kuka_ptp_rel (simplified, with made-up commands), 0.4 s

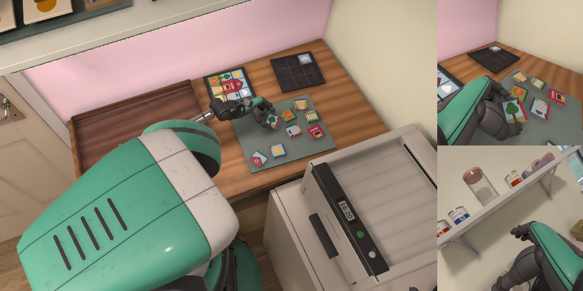R joints 13 9 3 134 26 -52 66, 517 -149 379, 60 78 -15, 79 -56 26, 96, tips 15 -12 123, 21 106 124, 4 106 125, -13 107 122, -28 104 102. L joints -44 13 46 123 48 -37 49, 293 511 51, 64 -30 -71, -42 -91 0, 28, tips 15 -15 124, 15 -72 125, 6 -44 68, -10 -40 60, -21 -40 54. Torso joints 326. Base. Camera 152 -181 1096, -4 50 -87, 100 -4 -7

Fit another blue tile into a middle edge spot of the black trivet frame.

R: PTP_REL {A1 -0.01, A2 0.04, A3 0.08, A4 0.07, A5 0.08, A6 -0.04, A7 0.01}
L: PTP_REL {A1 11.29, A2 3.22, A3 2.57, A4 -8.00, A5 -9.95, A6 -5.46, A7 8.50}
L: GRIP(13.7)
L: SET_middle({middle_x 0.0, middle_y 0.0, middle_z -1.5})
L: SET_ring({ring_x 0.1, ring_y -0.5, ring_z -1.3})
L: SET_little({little_x -0.3, little_y 0.1, little_z -1.1})
